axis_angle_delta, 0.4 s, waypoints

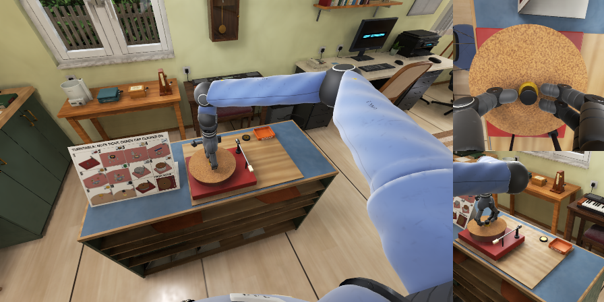R 741 -11 986, 1 0 -100, 99 13 1, 37, tips 0 -30 159, 15 29 160, -15 29 160. Base. Head -7 46. Camera 139 -14 1679, 69 -8 -72, -12 -99 0

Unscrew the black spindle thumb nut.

position: 0.0 0.0 0.0; rotation: -0.01 0.04 1.00 0.6; gripper: 2.4; thumb: 0.0 0.4 0.0; index: 0.0 -0.8 0.0; middle: 0.0 -0.8 0.0
base: 0.0 0.0 0.0
